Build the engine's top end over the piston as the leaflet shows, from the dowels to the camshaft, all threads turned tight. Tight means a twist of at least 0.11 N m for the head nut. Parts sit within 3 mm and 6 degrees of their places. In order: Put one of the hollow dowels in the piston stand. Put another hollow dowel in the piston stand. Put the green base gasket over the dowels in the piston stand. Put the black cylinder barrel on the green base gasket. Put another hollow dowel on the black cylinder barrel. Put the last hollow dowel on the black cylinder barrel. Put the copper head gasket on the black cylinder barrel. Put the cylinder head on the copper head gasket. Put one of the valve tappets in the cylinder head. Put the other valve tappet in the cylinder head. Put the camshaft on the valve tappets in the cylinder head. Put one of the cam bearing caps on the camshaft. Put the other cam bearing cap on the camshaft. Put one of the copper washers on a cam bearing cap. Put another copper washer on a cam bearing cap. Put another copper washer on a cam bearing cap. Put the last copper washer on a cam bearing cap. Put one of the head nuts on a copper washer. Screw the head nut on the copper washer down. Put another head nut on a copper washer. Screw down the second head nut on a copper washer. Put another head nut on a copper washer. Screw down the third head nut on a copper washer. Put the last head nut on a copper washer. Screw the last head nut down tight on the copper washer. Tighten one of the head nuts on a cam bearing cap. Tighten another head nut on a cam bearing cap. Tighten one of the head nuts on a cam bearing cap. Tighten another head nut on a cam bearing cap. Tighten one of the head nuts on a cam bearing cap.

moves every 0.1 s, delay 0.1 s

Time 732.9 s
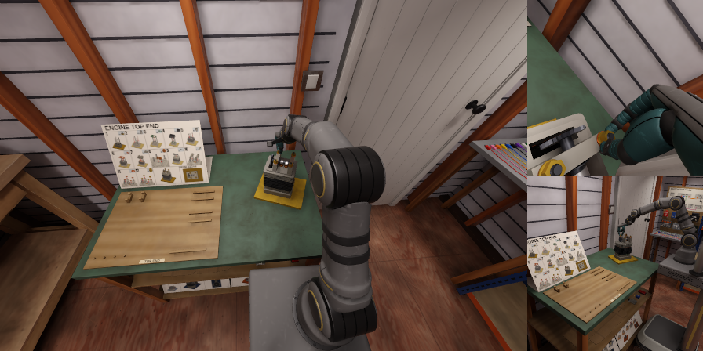C549 R518629394500600500481500598000t509530604i513549605m506537554e534554296

R502499500500501500500t513530485
R498499499500505500500
R494499499500510500500t507526486m500500499
R492499499500513501500t502524487i505479488
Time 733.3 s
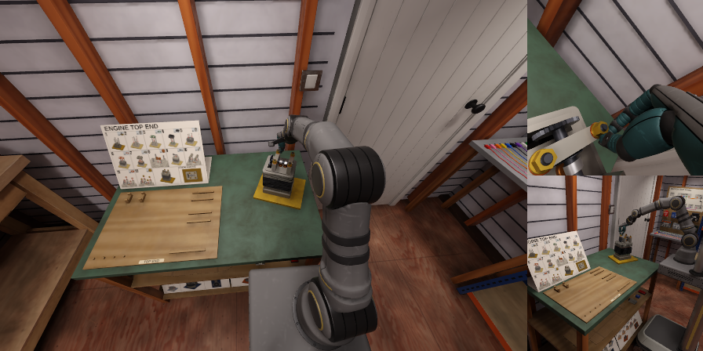C549 R519632396501600500486500599000t515537603i514543603m506538554e531557298

R491499500500514501500
R492499500501515500500t499497502i499505503m499499509
R492499500501514500500t500500502i499502502
R492499500500510500500t502505499i501497499
